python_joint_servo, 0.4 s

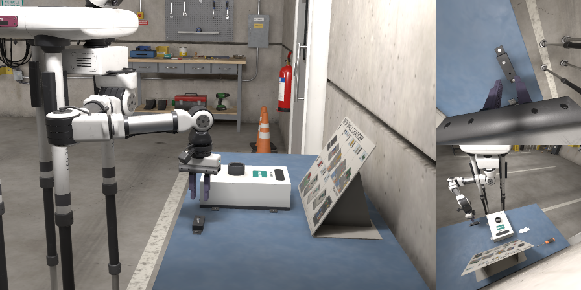R joints 91 87 -88 122 -90 93 -61, 594 -206 91, 0 1 -100, -100 -2 0, 28. Torso joints 650. Base. Camera 1006 -1517 584, -26 94 -24, 96 27 1
arm.servo_j([1.593, 1.527, -1.536, 2.127, -1.579, 1.623, -1.056])
arm.gripper.move(0.028)
torso.move(0.650)
base.move(0.000, 0.000, 0.000)

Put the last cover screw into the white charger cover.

arm.servo_j([1.616, 1.493, -1.614, 2.064, -1.661, 1.570, -1.330])
